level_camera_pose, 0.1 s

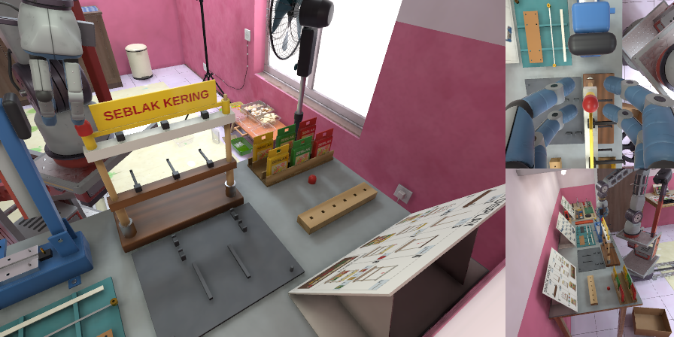R -302 213 400, -21 97 -12, -50 0 86, 32, tips 18 -24 147, 18 24 147, -18 23 146, -18 -23 147. Base. Camera 572, 1 64 77, 100 -1 0
R424553350479597488450500586032t500500500i500500500m500500500r500500500 B500500500

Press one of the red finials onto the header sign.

R425555350479597488450500587031t500499500r500499500
